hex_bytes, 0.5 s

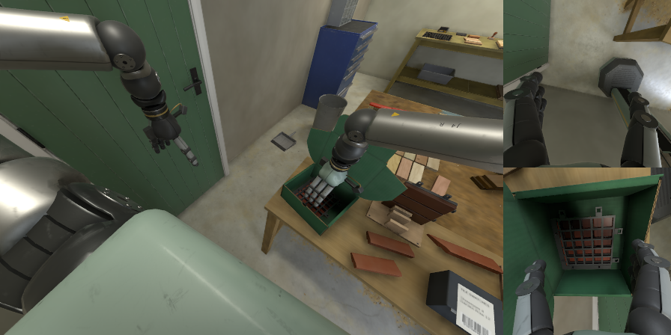R 279 545 343, 5 100 5, -80 7 -60, 126, tips 0 -76 145, 23 74 147, 0 74 146, -23 74 146. L -247 403 390, 0 100 0, 86 0 -50, 126, tips 0 76 145, 23 -74 147, 0 -74 147, -23 -74 147. Base. Camera 671, 0 77 63, 100 0 0

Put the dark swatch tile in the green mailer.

81980080B800800800012800800800800800800800800800800800800800800800800800800000800800800800800800800800800800800800800800800
